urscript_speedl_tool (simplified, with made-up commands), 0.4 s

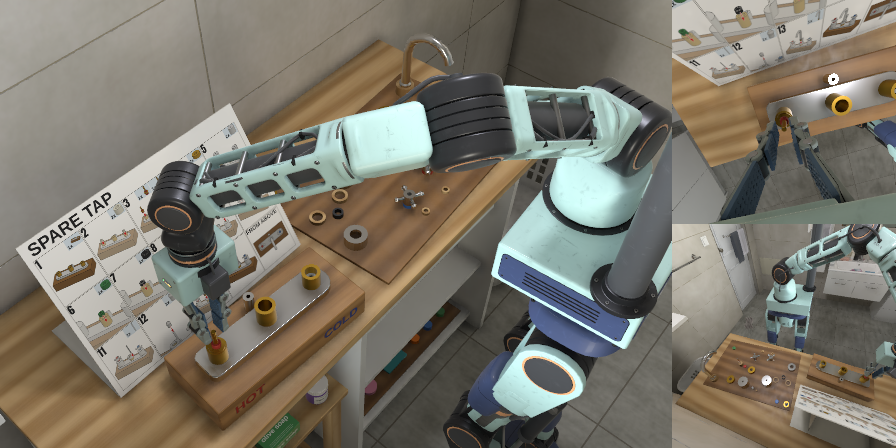R -193 963 619, 0 100 0, 71 0 70, 19. Base. Camera 1126, -1 76 65, 100 1 0

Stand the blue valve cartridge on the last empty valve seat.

speedl(in_tool([0.058, 0.191, -0.040, 0.00, 0.06, -0.33]), a=5)
rq_move(213)
set_base([0.000, 0.000, 0.000])
